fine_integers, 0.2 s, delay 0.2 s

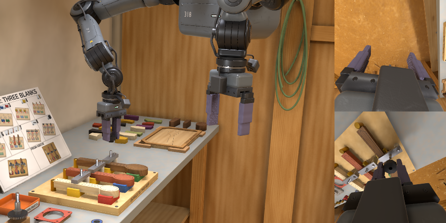R 267 -243 1007, 0 -1 -100, -98 -21 0, 33. L 317 378 1194, 0 0 -100, 0 -100 0, 94. Base. Camera 1069 1159 1456, -58 -78 -22, -81 59 4
26723,-24343,100735,24462,-19679,107,3270,31706,37798,119385,-31410,-7,1,9400,0,0,0

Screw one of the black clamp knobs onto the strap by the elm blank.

26714,-24533,98841,24460,-19696,94,4,31709,37800,119385,-31413,-9,-1,9400,-2,-5,-2
